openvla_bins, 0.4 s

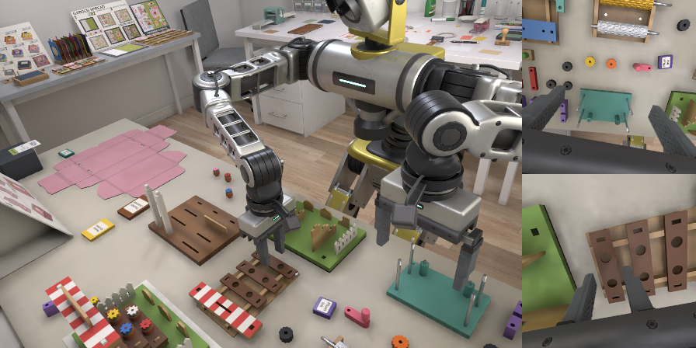R 23 164 808, 11 84 53, -69 45 -56, 35. L 224 117 552, 12 84 54, -63 -36 69, 110. Base. Camera 617, -12 -84 -54

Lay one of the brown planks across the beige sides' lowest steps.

130 142 136 128 128 128 82 128 128 128 128 128 128 255 128 128 128
